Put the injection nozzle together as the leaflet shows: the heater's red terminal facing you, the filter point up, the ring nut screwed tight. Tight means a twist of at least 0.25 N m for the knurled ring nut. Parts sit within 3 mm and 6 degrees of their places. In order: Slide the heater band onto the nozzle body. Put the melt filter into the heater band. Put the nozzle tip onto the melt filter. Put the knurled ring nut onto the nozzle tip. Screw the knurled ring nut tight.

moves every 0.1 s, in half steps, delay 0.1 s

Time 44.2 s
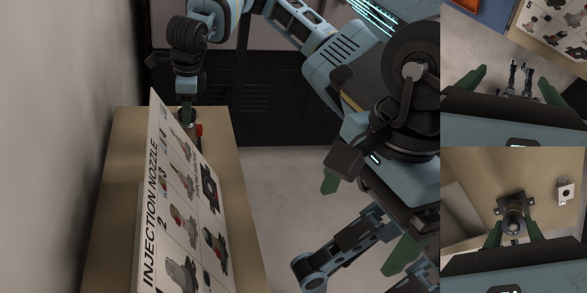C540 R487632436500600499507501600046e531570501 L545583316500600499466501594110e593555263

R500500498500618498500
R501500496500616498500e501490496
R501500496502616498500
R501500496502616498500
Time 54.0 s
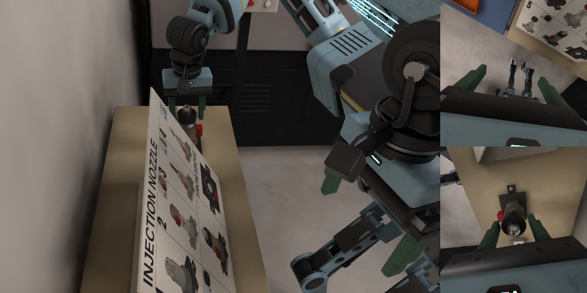C540 R487632436500600500404500472060e536548489 L545583316500600499466500594110e593555263

R500502502498386500500
R500500500498384500500
R500500500500384500500
R500500500500386502500
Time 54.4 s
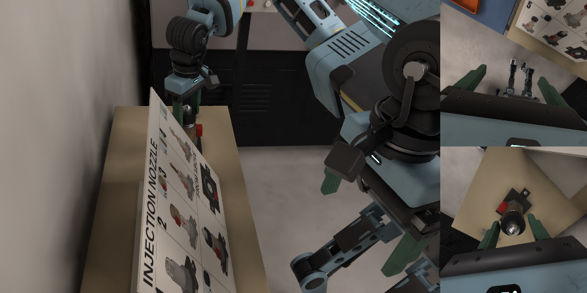C540 R487632436500600500456500410060e534556494 L545583316500600499466500594110e593555263

R500500500498386500500
R500500500498386500500
R500500500500384500500e493526513
R500500500500384502500
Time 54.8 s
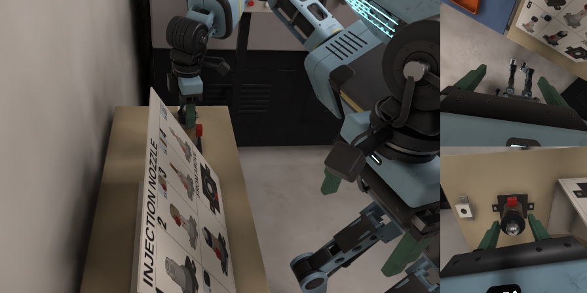C540 R487632436500600500539500408060e533560497 L545583316500600499466500594110e593555263

R500502500498386500500
R500502500498386500500
R500500500500384500500
R500500500500384500500
